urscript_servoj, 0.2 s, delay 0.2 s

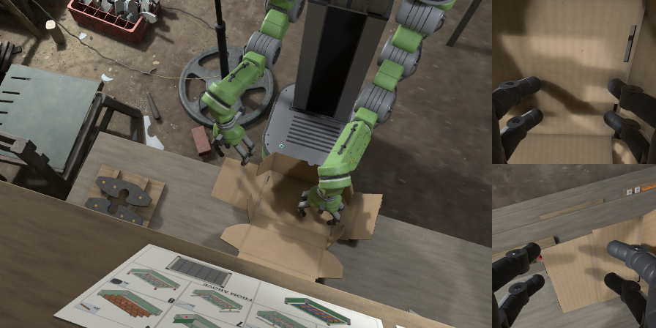R joints 9 -17 80 59 74 -148 -20, 512 -207 58, 17 20 -97, 18 96 23, 64, tips 18 -40 147, 18 40 147, -18 40 147, -18 -40 147. L joints -12 15 56 41 49 -133 -31, 606 91 19, 11 -1 -99, 3 100 -1, 63, tips 19 40 146, 18 -40 146, -18 -40 146, -18 40 146. Torso joints 641. Base. Camera 1055 28 1400, -36 -13 -92, -31 95 -2
servoj([0.1511, -0.3047, 1.4003, 1.0246, 1.2961, -2.5865, -0.3511]) # right
rq_move(126) # right
set_thumb([0.018, -0.040, 0.147]) # right
set_index([0.018, 0.040, 0.147]) # right
set_middle([-0.018, 0.040, 0.147]) # right
set_ring([-0.018, -0.040, 0.147]) # right
servoj([-0.2039, 0.2557, 0.9759, 0.7098, 0.8468, -2.3230, -0.5404]) # left
rq_move(127) # left
set_thumb([0.019, 0.040, 0.146]) # left
set_index([0.018, -0.040, 0.146]) # left
set_middle([-0.018, -0.040, 0.146]) # left
set_ring([-0.018, 0.040, 0.146]) # left
set_torso([0.641])
set_base([0.000, 0.000, 0.0000])

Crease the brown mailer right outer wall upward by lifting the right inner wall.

servoj([0.1797, -0.2601, 1.2364, 1.0583, 1.2778, -2.5356, -0.5910]) # right
rq_move(125) # right
servoj([-0.2073, 0.2435, 0.9528, 0.7269, 0.8226, -2.2914, -0.5572]) # left
rq_move(89) # left
set_thumb([0.018, 0.044, 0.147]) # left
set_index([0.018, -0.055, 0.147]) # left
set_middle([-0.018, -0.040, 0.147]) # left
